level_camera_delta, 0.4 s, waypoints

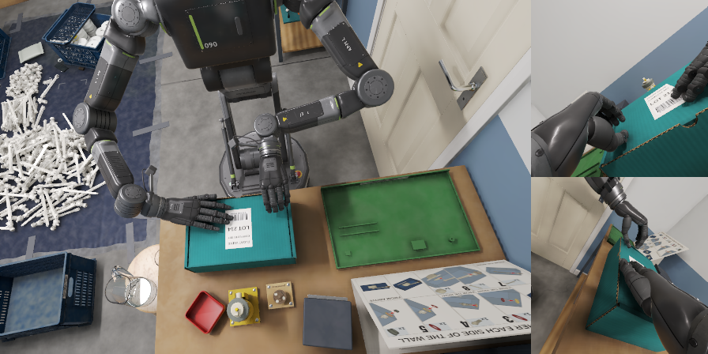R -291 874 285, 26 96 -2, 96 -27 -6, 29, tips 55 104 74, 27 142 98, -4 153 102, -18 144 98, -39 121 88. L -77 812 287, 5 78 -62, -6 63 78, 15, tips 15 -32 124, 21 -62 126, 3 -62 125, -12 -63 122, -28 -65 109. Base. Camera 1776, -10 90 42, 99 11 0

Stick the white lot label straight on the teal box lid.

R461466507502497506492i500501499m517482516r502498502l499502497 L518466506501500500554t500541498i500486500m500487500r500487500l500487500 B500500500
